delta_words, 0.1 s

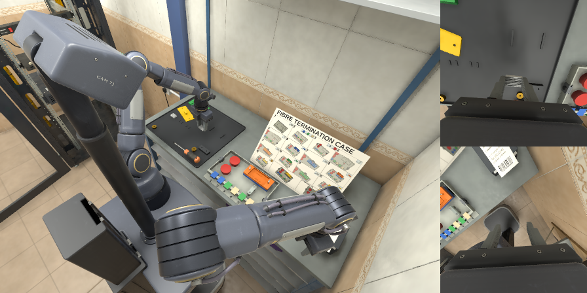R 245 649 204, 0 100 0, 28 0 -96, 56. L -76 806 834, -1 100 0, 74 1 -68, 35. Base. Camera 902, 2 76 65, 100 -2 0

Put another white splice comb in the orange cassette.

R right 0 L right 40 down 1 near 38 tipaway 0 close 5 B500500500
